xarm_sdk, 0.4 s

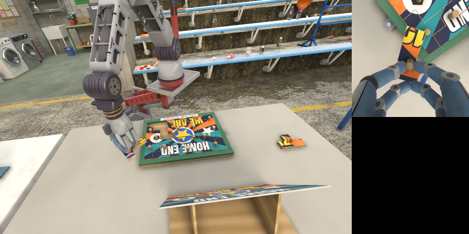R 459 -548 898, 1 0 -100, 100 4 1, 8, tips 18 -12 147, 18 12 146, -18 6 144, -18 -6 144. Base. Camera 872 -768 1335, -48 63 -61, 83 55 -8
arm.set_servo_cartesian([459.5, -548.3, 898.4, 179.7, -0.1, 92.0])
arm.set_gripper_position(56)
arm.move_thumb(18.5, -12.4, 146.6)
arm.move_index(18.4, 12.0, 146.3)
arm.move_middle(-18.4, 6.1, 144.1)
arm.move_ring(-18.4, -6.2, 144.0)
base.move(0.0, 0.0, 0.0)

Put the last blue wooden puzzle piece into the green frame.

arm.set_servo_cartesian([483.2, -450.2, 899.5, 179.8, 0.2, 122.4])
arm.set_gripper_position(0)
arm.move_thumb(18.5, -3.1, 142.9)
arm.move_index(18.4, -2.1, 140.3)
arm.move_middle(-18.4, -1.2, 140.6)
arm.move_ring(-18.4, 1.3, 140.5)
base.move(0.0, -0.1, 0.0)
